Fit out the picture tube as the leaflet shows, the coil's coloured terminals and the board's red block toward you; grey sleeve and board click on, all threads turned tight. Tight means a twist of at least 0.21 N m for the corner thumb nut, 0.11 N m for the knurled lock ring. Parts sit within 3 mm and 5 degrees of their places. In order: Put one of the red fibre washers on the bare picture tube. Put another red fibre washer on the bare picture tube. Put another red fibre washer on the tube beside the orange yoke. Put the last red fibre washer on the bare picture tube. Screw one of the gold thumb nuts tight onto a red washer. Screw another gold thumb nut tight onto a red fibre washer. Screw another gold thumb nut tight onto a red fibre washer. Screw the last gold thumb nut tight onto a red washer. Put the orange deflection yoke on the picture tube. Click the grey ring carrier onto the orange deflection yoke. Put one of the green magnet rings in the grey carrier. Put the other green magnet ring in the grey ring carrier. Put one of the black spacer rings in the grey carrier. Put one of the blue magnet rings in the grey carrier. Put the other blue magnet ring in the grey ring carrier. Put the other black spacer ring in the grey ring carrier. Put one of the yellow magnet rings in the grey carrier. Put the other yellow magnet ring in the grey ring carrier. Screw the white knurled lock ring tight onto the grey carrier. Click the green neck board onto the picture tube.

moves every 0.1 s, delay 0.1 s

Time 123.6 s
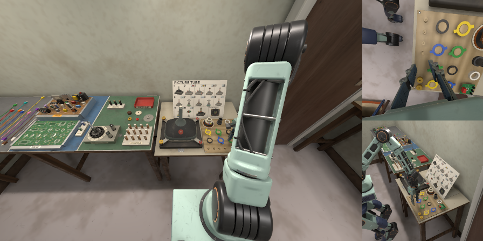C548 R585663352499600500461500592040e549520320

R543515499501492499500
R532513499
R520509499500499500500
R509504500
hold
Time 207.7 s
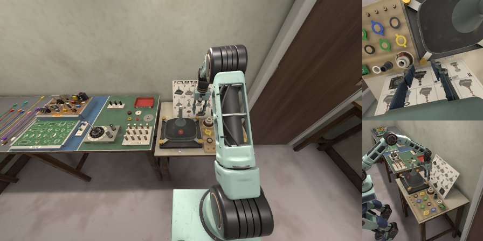C548 R535650408499600500400499498053e530533333

R542519499500498499500
R532518500
R521515500
R509507500
hold
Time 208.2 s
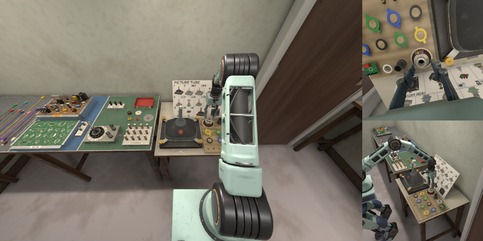C548 R555659407500600500400499495053e541538337

R500500500
hold
R500501500
R500507500500502500500
R499513500500504500500
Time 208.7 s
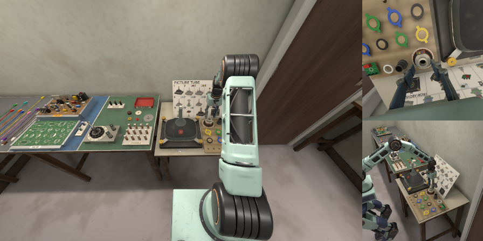C548 R555660407500600500400500495053e541539337

R499515500
R500513499500501500500
R500511500
R500509500
R500505500
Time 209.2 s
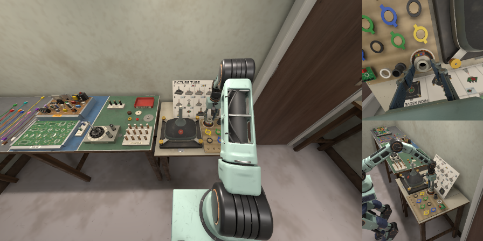C548 R555667407500600500400500499053e541543339

hold
hold
R500500500501500500477
hold
hold
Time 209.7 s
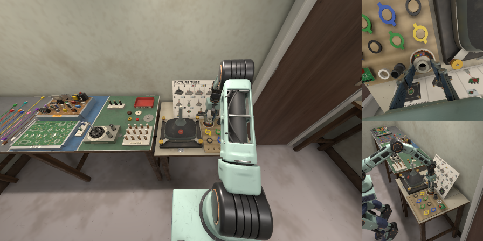C548 R555668407500600501400500499048e541543339

hold
hold
hold
R500500500499500500493
R500500500499500500504
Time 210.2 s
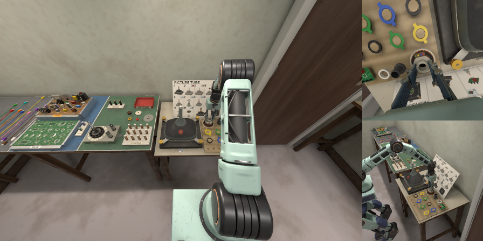C548 R555668407500600501400500499035e541543339

R500500500500500500500
hold
hold
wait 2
R500495500
R500488500
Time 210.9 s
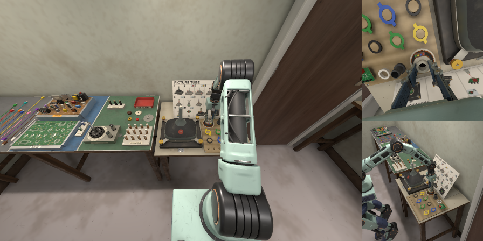C548 R555668407500600500400500499035e541543339

R500479500
R500472500
R499462500
R497454499
R495449498
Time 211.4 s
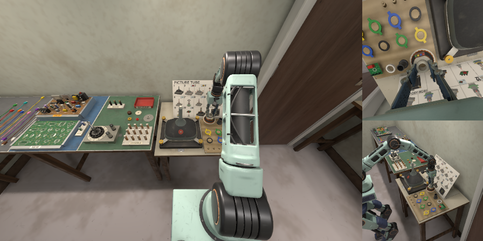C548 R555653407500600501400500499035e540536335

R493449497
R490450496
R487451494
R483453493
R480455492
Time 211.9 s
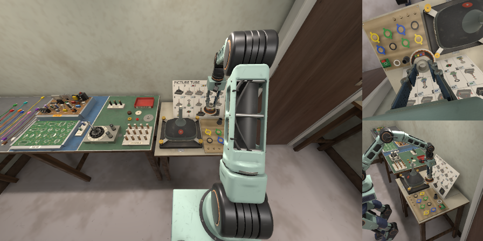C548 R549626404500600501400500499035e537523325

R476458490
R473460488
R468464486
R465468485
R462474483
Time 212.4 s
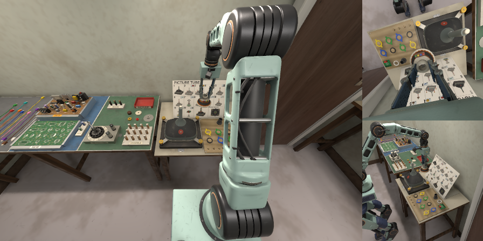C548 R534604398500600501400500499035e531513314

R459478482
R457484481
R456490480
R457496481
R461500483
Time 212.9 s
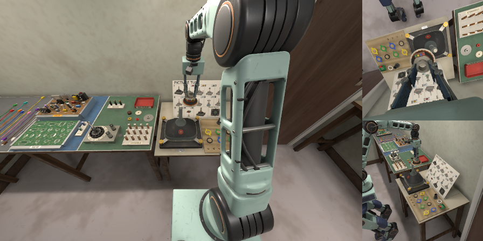C548 R511595388500600501400500499035e525506303

R471503487
R482504492
R491503496
hold
hold
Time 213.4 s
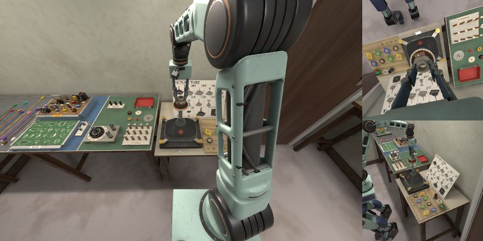C548 R499597383500600500400500499035e521505300

hold
R500503501
R500507501
R501512501e495502503
R501516500
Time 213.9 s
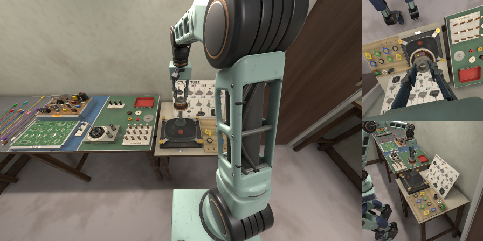C548 R499599383500600500400500499035e521505301

R500518500
R500519500
R500517500
R500516500
R500514500
